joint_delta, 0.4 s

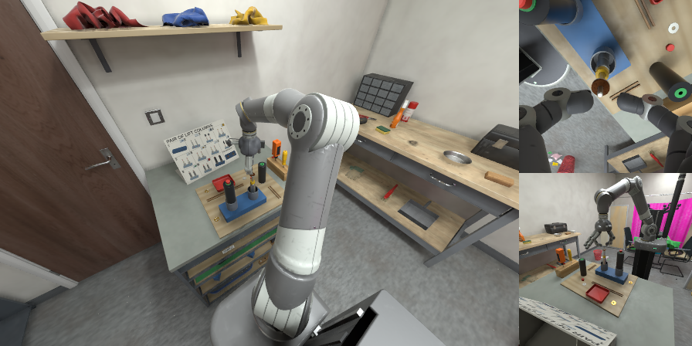R joints 62 27 47 95 -43 80 8, 543 -238 1108, -1 1 -100, 75 -66 -1, 25, tips 0 -26 158, 30 125 157, 0 23 160, -30 125 157. Torso joints 782. Camera 5 107 1658, 59 -44 -68, -60 -80 0

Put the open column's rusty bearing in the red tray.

R515491503514508496502501t500500500i500500501m500501500r500499501
